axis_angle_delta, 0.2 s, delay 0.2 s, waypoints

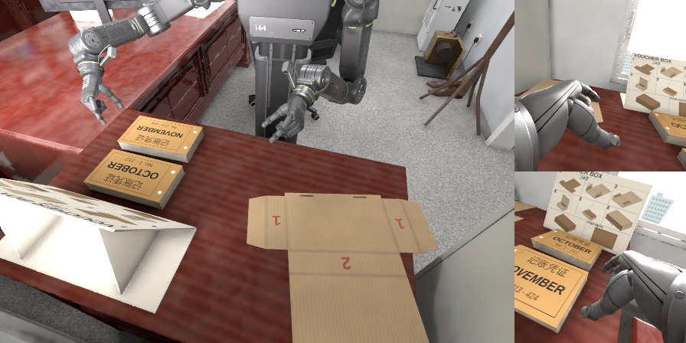R 402 -469 902, 12 46 -88, 99 -12 7, 48, tips 13 -2 104, 13 81 105, 5 37 63, -8 34 55, -18 32 50. L 463 8 950, 42 -72 -56, -91 -34 -24, 48, tips 13 2 104, 13 -81 105, 5 -37 62, -8 -34 56, -18 -33 50. Base. Camera 977 53 1399, -64 -9 -76, -15 99 1

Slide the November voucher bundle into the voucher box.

right position: 0.0 0.0 -0.9; rotation: 0.07 -0.99 -0.14 0.3; gripper: 4.8; thumb: 0.0 0.0 0.0; index: 0.0 0.0 0.0; middle: 0.0 0.0 0.0; ring: 0.0 0.0 0.0; little: 0.0 0.0 0.0
left position: -0.6 -10.7 -2.4; rotation: 0.69 0.40 -0.61 18.1; thumb: 0.0 0.0 0.0; middle: 0.0 0.0 0.0; ring: 0.0 0.0 0.0; little: 0.0 0.0 0.0
base: 0.0 0.0 0.0
